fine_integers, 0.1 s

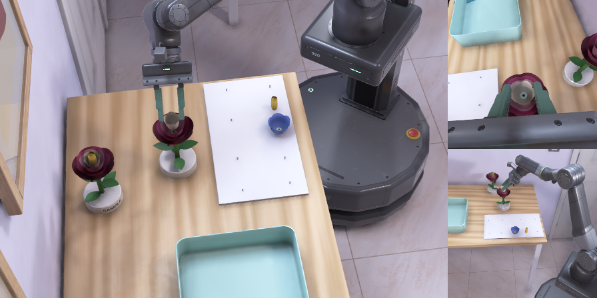R 752 -146 187, 54 39 -75, 59 -81 0, 35. Camera 1585 596 1477, -50 -36 -79, -54 84 -4
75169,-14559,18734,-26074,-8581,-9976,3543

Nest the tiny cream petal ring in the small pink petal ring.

75185,-14517,18333,-26079,-8583,-9951,2948
